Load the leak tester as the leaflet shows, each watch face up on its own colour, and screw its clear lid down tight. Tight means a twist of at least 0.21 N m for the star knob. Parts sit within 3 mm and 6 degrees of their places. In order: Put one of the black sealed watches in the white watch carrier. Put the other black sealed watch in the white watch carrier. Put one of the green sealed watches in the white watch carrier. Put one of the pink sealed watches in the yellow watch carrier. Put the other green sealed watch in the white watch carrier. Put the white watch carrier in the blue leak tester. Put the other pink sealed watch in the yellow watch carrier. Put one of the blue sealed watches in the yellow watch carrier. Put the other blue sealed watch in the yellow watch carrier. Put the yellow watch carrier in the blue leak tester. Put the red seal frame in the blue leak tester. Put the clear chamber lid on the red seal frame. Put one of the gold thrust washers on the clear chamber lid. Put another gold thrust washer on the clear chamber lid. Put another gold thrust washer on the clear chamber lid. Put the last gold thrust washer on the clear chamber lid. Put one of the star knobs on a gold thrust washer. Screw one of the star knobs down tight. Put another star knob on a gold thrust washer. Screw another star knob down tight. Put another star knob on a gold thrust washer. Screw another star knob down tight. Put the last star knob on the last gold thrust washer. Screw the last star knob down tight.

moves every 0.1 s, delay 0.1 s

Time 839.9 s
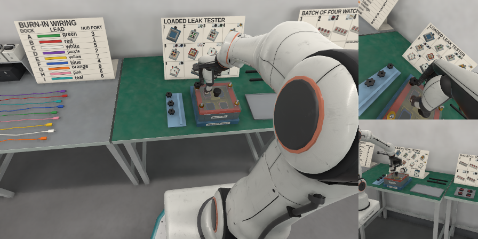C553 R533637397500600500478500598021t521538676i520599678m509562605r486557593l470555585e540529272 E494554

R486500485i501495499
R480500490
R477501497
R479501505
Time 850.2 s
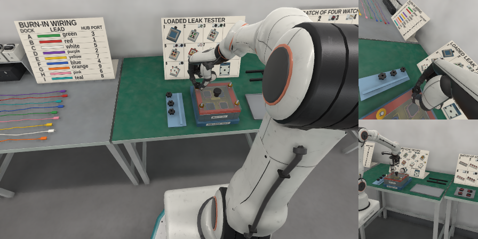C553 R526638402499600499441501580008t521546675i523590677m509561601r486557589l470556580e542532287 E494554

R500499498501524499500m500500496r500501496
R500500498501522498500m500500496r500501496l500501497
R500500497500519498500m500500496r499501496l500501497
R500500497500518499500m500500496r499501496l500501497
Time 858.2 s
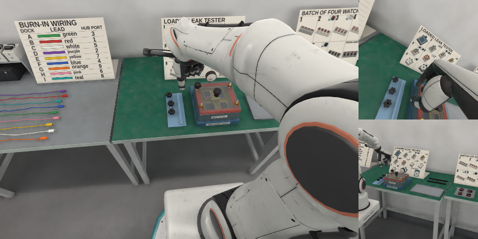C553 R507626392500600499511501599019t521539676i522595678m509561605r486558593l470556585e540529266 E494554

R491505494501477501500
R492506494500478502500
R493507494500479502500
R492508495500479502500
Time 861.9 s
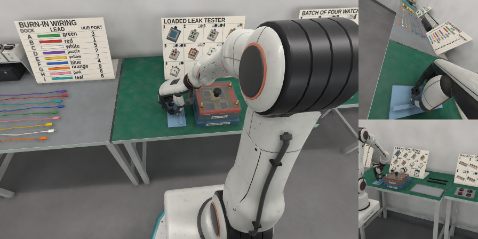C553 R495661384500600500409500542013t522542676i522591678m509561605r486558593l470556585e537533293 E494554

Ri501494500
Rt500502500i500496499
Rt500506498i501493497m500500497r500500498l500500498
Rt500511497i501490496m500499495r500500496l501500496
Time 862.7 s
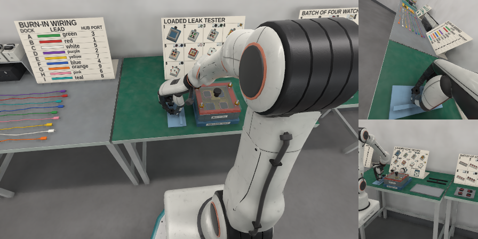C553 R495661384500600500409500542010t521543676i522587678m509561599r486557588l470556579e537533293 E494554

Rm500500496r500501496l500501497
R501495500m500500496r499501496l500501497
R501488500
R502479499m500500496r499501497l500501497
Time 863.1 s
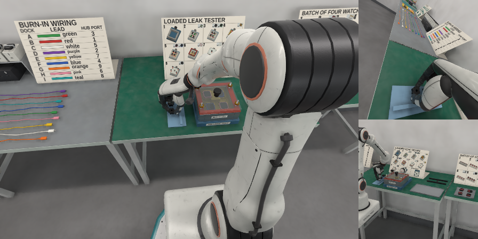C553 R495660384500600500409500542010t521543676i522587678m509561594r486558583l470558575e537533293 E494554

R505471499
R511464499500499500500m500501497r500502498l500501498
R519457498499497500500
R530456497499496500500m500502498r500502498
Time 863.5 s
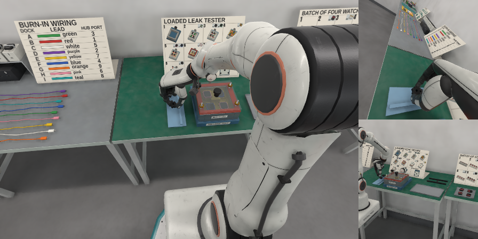C553 R498647384500600501409499541010t521543676i522587678m510562590r486560580l469559573e538531286 E494554

R540458497499495500500
R547464496499495500500
R553470496498495499500
R556478496498494499500
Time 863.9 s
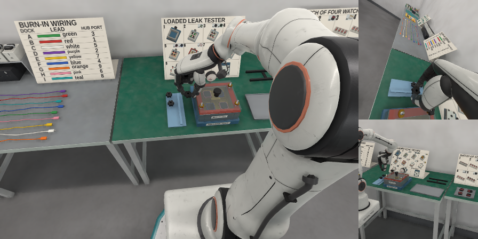C553 R516629382499600502406498535011t521543676i522587678m510564589r486561579l469559572e540530278 E494554

R559484496498494499500
R560490495498494499500
R560496495498494499500
R557501496498494499500
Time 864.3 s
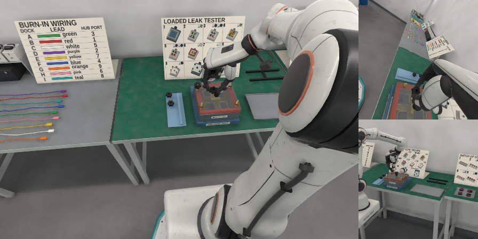C553 R542623380499600502404499526011t521543676i522587678m510564589r486561579l469559572e544530280 E494554

R551506496498494499500
R543511496498495499500
R532516497499497499500
R521517499499498499500
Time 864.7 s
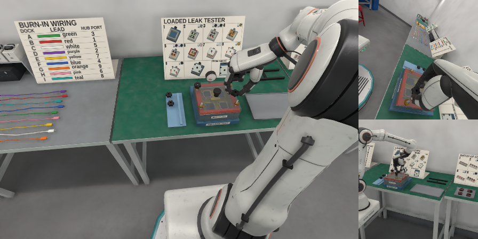C553 R562626378499600501402498519011t521543676i522587678m510564589r486561579l469559572e550533288 E494554

R510515499
R502509499
R500503499
hold
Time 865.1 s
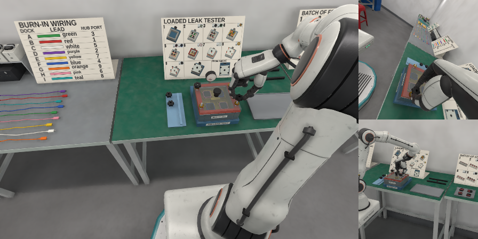C553 R566632378499600500402499518011t521543676i522587678m510564589r486561579l469559572e553534292 E494554

hold
R500500499500500499500
hold
hold
hold
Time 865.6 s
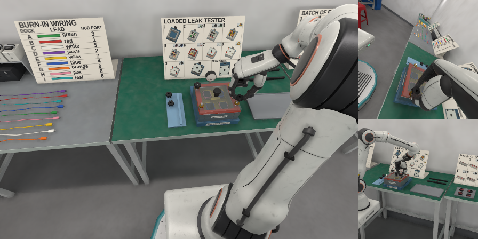C553 R566632378500600500402500518011t521543676i522587678m510564589r486561579l469559572e553534292 E494554

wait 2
R500500500
R501502501
R502503501
hold
R500500499
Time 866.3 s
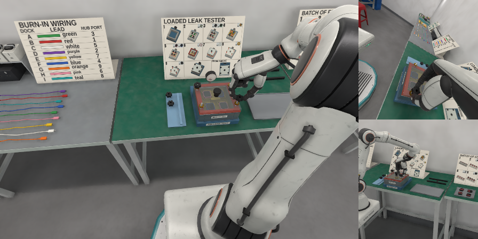C553 R567633378500600500402500518011t521543676i522587678m510564589r486561579l469559572e553534293 E494554

R499501500
hold
R499501500
hold
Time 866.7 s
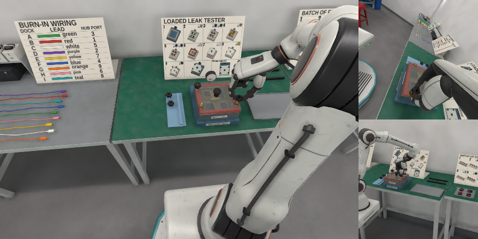C553 R567634379500600500402500518011t521543676i522587678m510564589r486561579l469559572e554534293 E494554

R500501499
R500502499
R500504499
R500505499
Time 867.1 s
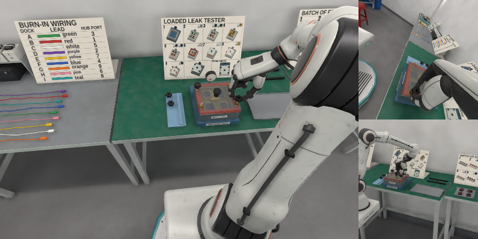C553 R567635379500600500402500518011t521544676i522587678m510564589r486561579l469559572e554535293 E494554

R500505499
R500503499
hold
hold
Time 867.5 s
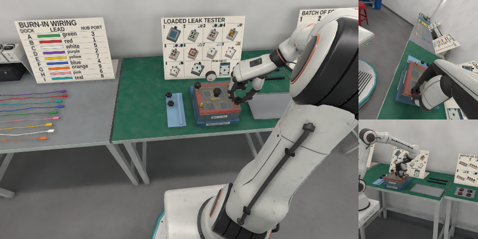C553 R567637379500600500402500518011t521544676i522588678m510564589r486561579l469559572e554535294 E494554

Rt501508498i501492498
Rt500503499i500497499
Rt500499500i500501500
R500500499t500499500i500501500
Rt500498500i500501500
Rt500497500i500502500
R500499499t500496500i500504500
hold
Rm500498507r500498506l501498505
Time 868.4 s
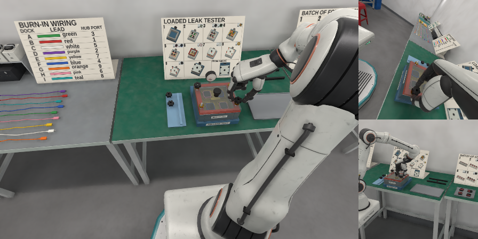C553 R567637379500600500402500518017t521540676i522592678m510564589r486561579l469559572e554535294 E494554

Rm499499508r500498505l500498504
R501500501t500499500m499499512r500497510l501497508
R508501506l500499505
R516501512i499500500m500500507r500500505l500500504
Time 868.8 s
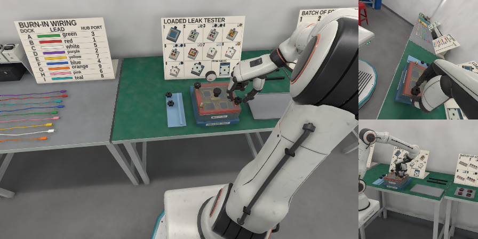C553 R567637379500600500402500518019t521539676i522595678m509562597r486558586l469557578e554535294 E494554

R519500511r500500503l501500502
R520500506i500496499m500500503r500500503l501500502
R517500497l501500502
R515500490i501496499l500500502
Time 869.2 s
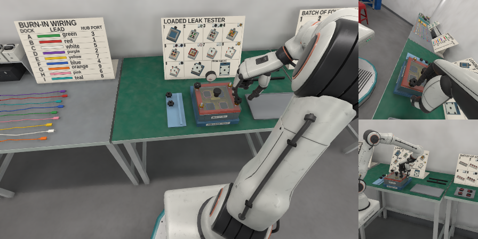C554 R574637383500600500402500518021t521538676i521598679m509562604r486557592l470556582e558538299 E494554

R510500483i501496499
R504500478
R496500476500499500500
R490500480i500502501
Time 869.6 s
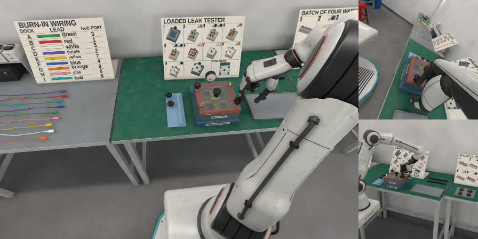C554 R579637378500600500402500519017t521538676i522591677m509561605r486557593l469556584e559537296 E494554

R484500486i499504501
R481500492
R481500501i499506501
R483500509i499507501
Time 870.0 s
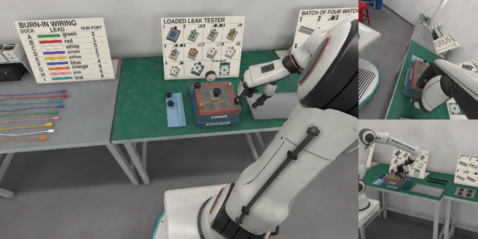C553 R574637372500600501402500518017t521538676i522590677m509562605r486557593l469556584e555534291 E494554

R488499516i499506501
R494499519i498506501
R502500520
R509500519
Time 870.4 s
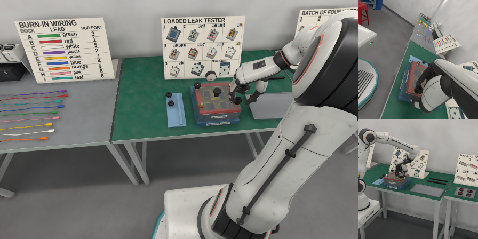C553 R569637377500600500402500517021t521538676i522598678m509562605r486557593l469556584e555535294 E494554

R515500513i499497500
R517499505i500496500
R517499497i500496499
R515499490i501495499
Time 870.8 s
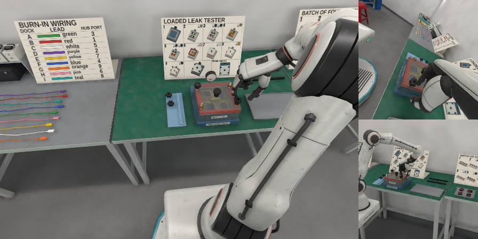C554 R574637383500600500402500518022t521538676i520600679m509562605r486557593l469556584e558538299 E494554

R510500484i501495499
R504500479i501496499
R496500478i501498500
R489500479
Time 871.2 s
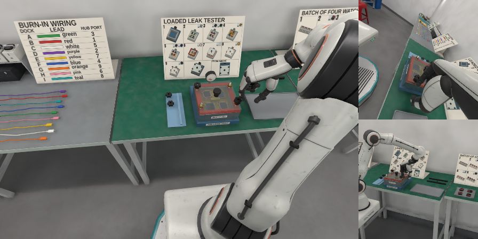C554 R579637378500600501402500518018t521538676i521592677m509561605r486557593l469556584e559537296 E494554

R484500485i500503501
R482500492i499505501
R482500502i499507501
R483500509i499505501
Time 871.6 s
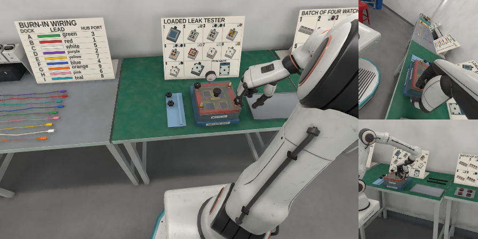C553 R574637372500600501402500518018t521538676i522592678m509562605r486557593l469556584e555534291 E494554

R489500515i499502500
R495499519
R503499520i499501500
R509500518i499499500
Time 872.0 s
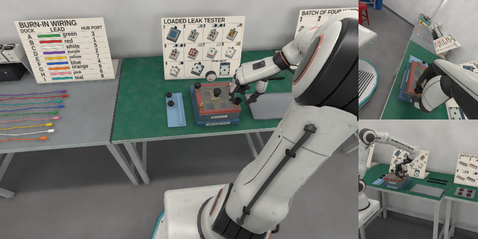C553 R569637377500600500402500517020t521538676i522597678m509562605r486557593l469556584e555535294 E494554

R515500513i499498500
R518500506i499496499
R518500497i500495499
R515499490
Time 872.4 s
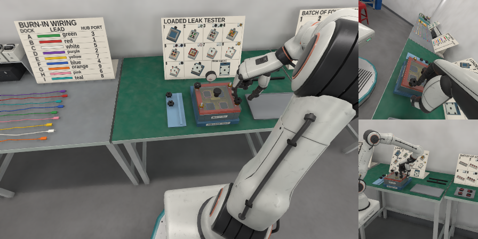C554 R574638383500600500402500518021t521538676i521597678m509562605r486557593l469556584e559538299 E494554

R510499484
R504500479i501497500
R496501476
R490500479
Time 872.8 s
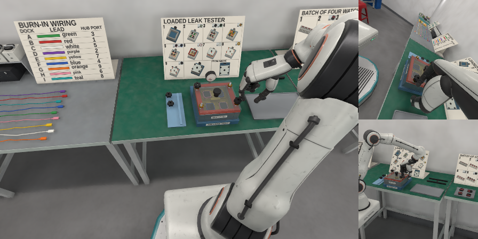C554 R579637378500600501402500518018t521538676i521592677m509562605r486557593l469556584e559537296 E494554

R484500486i499504501
R482500493i499505501
R481500501i499506501
R483500507i499507500
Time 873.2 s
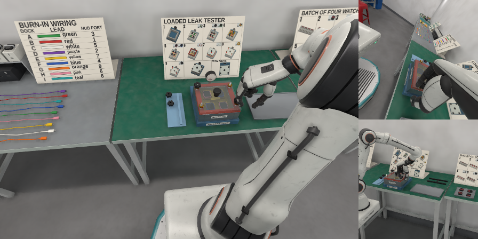C553 R574638372500600501402500518017t521538676i522591678m509562605r486557593l469556584e555534291 E494554

R490500506i499507500
hold
R500499500
Ri499501501
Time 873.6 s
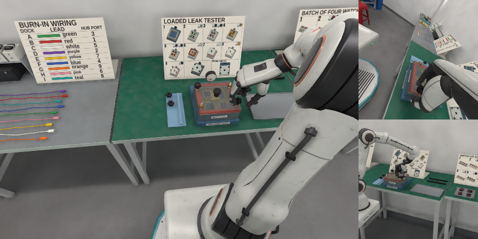C553 R570638374500600500402500517021t521538676i522598678m509562605r486557593l469556584e554534291 E494554

R499499501
R498500508i499499500
R498501516i499498500
R503500520i499496499
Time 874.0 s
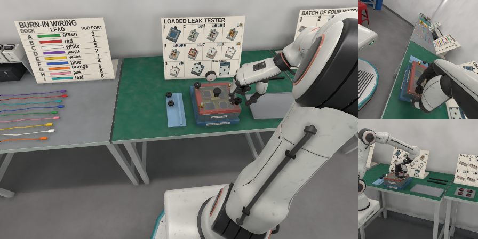C553 R569638376500600500402500518022t521538676i521600679m509562605r486557593l469556584e554534292 E494554

R509500518i500495499
R514500512i500495499
R518500505i500494499
R517499497
